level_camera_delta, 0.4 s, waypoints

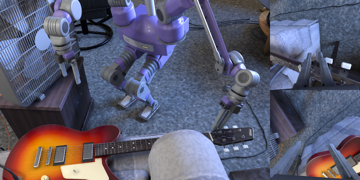R -302 627 791, 0 100 0, 78 0 -63, 80. L 316 796 630, -41 86 -30, 89 45 10, 18. Camera 828, -3 67 74, 100 4 0

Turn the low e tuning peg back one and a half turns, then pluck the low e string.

R500500500 L497500501505500452510
